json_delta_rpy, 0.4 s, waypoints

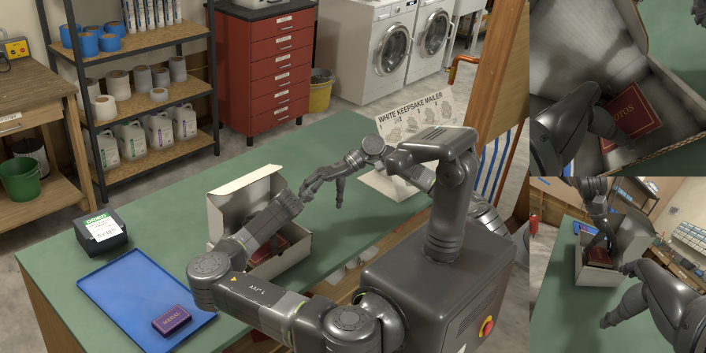R 499 -252 977, 2 38 -93, 47 81 34, 96, tips 15 -12 123, 21 104 125, 4 106 125, -13 107 122, -28 104 103. L 526 -35 922, 0 1 -100, -100 1 0, 95, tips 15 10 124, 21 -100 125, 4 -101 125, -13 -101 122, -27 -94 107. Base. Camera -290 721 1869, 61 -57 -54, -68 -74 1

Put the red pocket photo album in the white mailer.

{"right": {"position": {"x": -0.2, "y": -0.1, "z": 0.2}, "rotation": {"roll": 0.0, "pitch": -0.1, "yaw": 0.0}, "thumb": {"thumb_x": 0.0, "thumb_y": -0.2, "thumb_z": 0.4}, "index": {"index_x": 0.9, "index_y": 0.8, "index_z": -0.6}, "ring": {"ring_x": 0.1, "ring_y": 0.0, "ring_z": 0.0}, "little": {"little_x": -0.3, "little_y": 1.6, "little_z": -0.4}}, "left": {"position": {"x": 0.1, "y": -0.1, "z": -26.9}, "rotation": {"roll": -0.1, "pitch": -0.1, "yaw": 0.1}, "grip": 0.83, "thumb": {"thumb_x": -0.1, "thumb_y": -30.1, "thumb_z": 4.0}, "index": {"index_x": -0.5, "index_y": 21.0, "index_z": 2.0}, "middle": {"middle_x": -0.1, "middle_y": 6.5, "middle_z": 0.6}, "ring": {"ring_x": -0.1, "ring_y": 4.7, "ring_z": 0.5}, "little": {"little_x": -0.9, "little_y": -2.4, "little_z": -0.6}}}
